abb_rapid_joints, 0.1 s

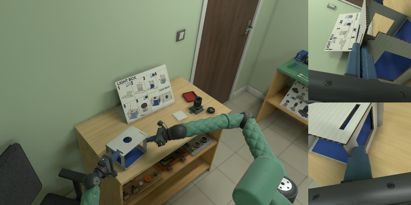R joints 82 37 -78 122 -130 57 46, 740 68 101, 58 58 -57, 71 -70 1, 0. L joints 23 57 -11 120 -63 40 -124, 713 282 145, 45 -89 -3, -14 -3 -99, 2. Torso joints 451. Base. Camera -107 644 1285, 62 -44 -65, -55 -84 5
T_ROB_R: MoveAbsJ [81.8,37.3,-78.0,121.6,-130.0,56.8,46.5], vmax, fine, tool0;
T_ROB_R: g_MoveTo 0.0;
T_ROB_L: MoveAbsJ [23.3,57.3,-10.9,119.9,-62.9,39.7,-123.5], vmax, fine, tool0;
T_ROB_L: g_MoveTo 2.0;
Set_torso [451.5];
Set_base [0.0,0.0,0.0];

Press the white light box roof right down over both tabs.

T_ROB_R: MoveAbsJ [81.7,37.3,-78.0,121.6,-129.9,56.7,46.3], vmax, fine, tool0;
T_ROB_R: g_MoveTo 2.7;
T_ROB_L: MoveAbsJ [23.5,57.5,-11.2,119.9,-63.1,39.7,-123.0], vmax, fine, tool0;
T_ROB_L: g_MoveTo 0.0;
Set_base [0.0,0.1,0.0];
